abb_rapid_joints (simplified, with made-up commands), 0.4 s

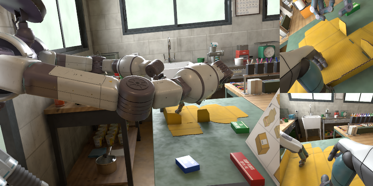R joints 99 21 -66 55 108 -62 -17, 903 17 925, -33 41 -85, 69 72 8, 30, tips 24 23 135, 24 93 136, 8 54 93. L joints 101 45 -81 97 61 -70 44, 783 169 852, -22 2 -97, -96 17 22, 67, tips 21 -15 153, 30 -102 154, 6 -102 154. Torso joints 421. Base. Camera 388 -1119 1280, 17 96 -23, 98 -20 -9
T_ROB_R: MoveAbsJ [99.2,21.4,-65.9,55.2,107.7,-61.8,-17.2], v10, fine, tool0;
T_ROB_R: g_MoveTo 30.4;
T_ROB_R: Set_thumb [24.3,23.1,134.5];
T_ROB_R: Set_index [24.1,93.4,136.4];
T_ROB_R: Set_middle [8.5,54.3,93.0];
T_ROB_L: MoveAbsJ [100.8,45.1,-80.9,96.8,61.2,-69.5,44.5], v10, fine, tool0;
T_ROB_L: g_MoveTo 66.7;
T_ROB_L: Set_thumb [21.3,-14.8,153.2];
T_ROB_L: Set_index [29.8,-102.2,153.7];
T_ROB_L: Set_middle [5.9,-101.5,154.1];
Set_torso [421.0];
Set_base [0.0,0.0,0.0];

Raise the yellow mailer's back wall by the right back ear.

T_ROB_R: MoveAbsJ [98.2,22.0,-65.8,54.3,109.5,-59.6,-3.3], v20, fine, tool0;
T_ROB_R: Set_thumb [24.3,23.2,134.4];
T_ROB_R: Set_index [23.7,93.5,136.4];
T_ROB_R: Set_middle [8.4,54.2,92.9];
T_ROB_L: MoveAbsJ [100.6,43.8,-81.9,94.5,63.0,-71.3,42.8], v30, fine, tool0;
T_ROB_L: g_MoveTo 65.6;
T_ROB_L: Set_thumb [21.3,-16.7,153.3];
T_ROB_L: Set_index [29.9,-103.5,154.7];
T_ROB_L: Set_middle [5.9,-101.6,154.2];
Set_torso [419.7];
Set_base [0.1,-0.2,0.0];
